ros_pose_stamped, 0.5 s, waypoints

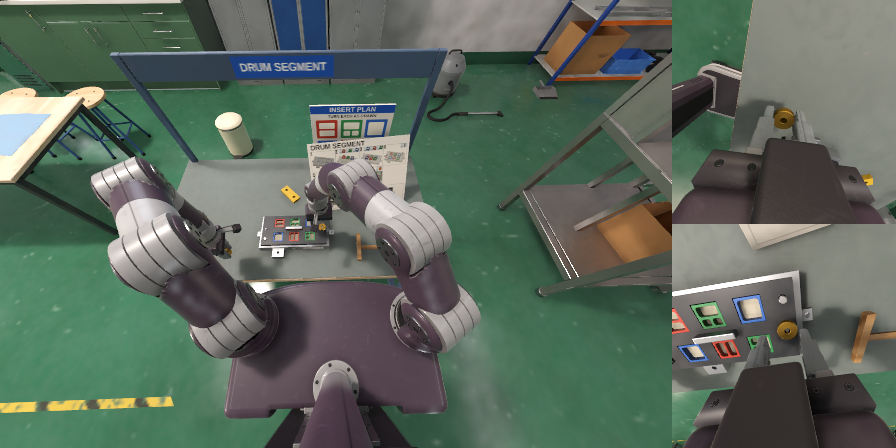R 445 53 89, 0 0 -100, 5 -100 0, 44. L 336 408 88, 0 0 -100, 99 17 0, 29. Base. Camera 6 1 883, 49 -1 -87, -2 -100 0
right_pose: {position: {x: 0.4450, y: 0.0531, z: 0.0891}, orientation: {x: -1.000, y: -0.023, z: 0.001, w: 0.002}}
right_gripper: {position: 0.0443}
left_pose: {position: {x: 0.3358, y: 0.4081, z: 0.0878}, orientation: {x: -0.646, y: -0.763, z: -0.002, w: 0.001}}
left_gripper: {position: 0.0289}
base: {forward: 0.0000, left: 0.0000, turn_left: 0.000}

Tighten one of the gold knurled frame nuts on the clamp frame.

right_pose: {position: {x: 0.4469, y: 0.0510, z: 0.0891}, orientation: {x: -0.887, y: -0.462, z: 0.004, w: 0.000}}
left_pose: {position: {x: 0.4139, y: 0.3163, z: 0.0978}, orientation: {x: -0.297, y: -0.955, z: -0.002, w: 0.000}}
left_gripper: {position: 0.0003}
base: {forward: -0.0001, left: -0.0001, turn_left: 0.000}
